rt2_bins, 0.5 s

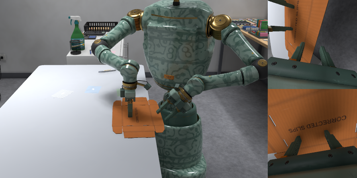R 508 -50 774, 0 0 -100, 86 51 0, 70. L 474 106 776, 38 -60 -71, -37 60 -71, 46. Base. Camera 1640 591 1405, -81 -45 -37, -48 88 0

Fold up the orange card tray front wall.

0 128 128 128 128 128 128 91 140 108 147 128 128 129 149 128 128 128
